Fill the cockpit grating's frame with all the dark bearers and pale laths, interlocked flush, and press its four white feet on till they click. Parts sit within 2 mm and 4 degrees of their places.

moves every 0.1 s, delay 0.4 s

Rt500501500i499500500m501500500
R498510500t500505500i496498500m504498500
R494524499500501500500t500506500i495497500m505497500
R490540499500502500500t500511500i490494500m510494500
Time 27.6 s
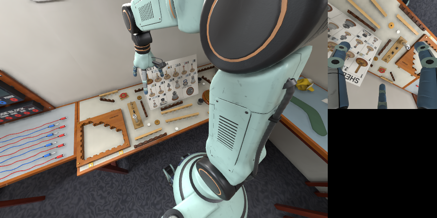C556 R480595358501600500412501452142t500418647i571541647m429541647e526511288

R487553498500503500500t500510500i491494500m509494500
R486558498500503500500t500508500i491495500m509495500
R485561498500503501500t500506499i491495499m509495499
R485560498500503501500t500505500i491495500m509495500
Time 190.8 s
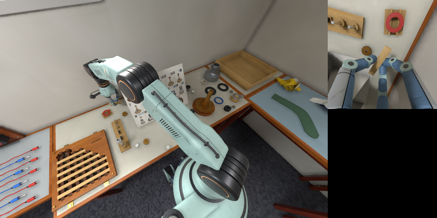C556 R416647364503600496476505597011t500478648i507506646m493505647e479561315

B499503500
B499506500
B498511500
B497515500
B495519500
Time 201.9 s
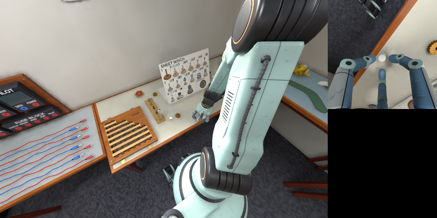C556 R559664339500600500444500583034t500475647i521513647m478512647e548521312

Rt500505500i496497500m505497500
Rt500505500i496497500m505497500
Rt500505500i496498500m505497500
Rt500505500i495498500m505497500
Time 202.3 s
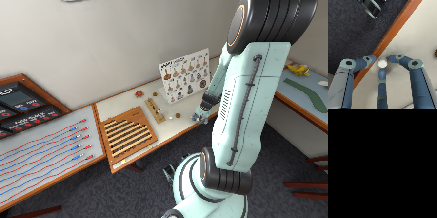C556 R560669339500600500444500583029t500478647i520512647m480511647e548524316

Rt500502499i498499499m503499498
Rt500505498i494496497m507496496
R500499500t500504497i494496496
R500492500
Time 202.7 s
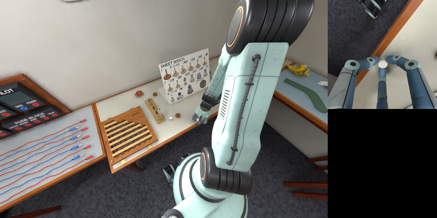C556 R559669339500600500444500583019t500483647i516509647m485509648e548524316

R500484500
R500474500m506497497
R500468500
R500478500
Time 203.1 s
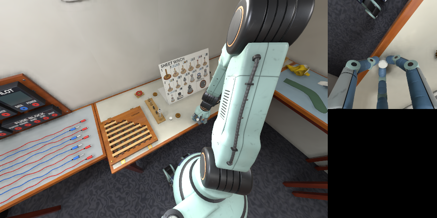C556 R559669339500600500444500583018t500483647i515508646m486508647e548523314

R500492500
hold
hold
R487491504
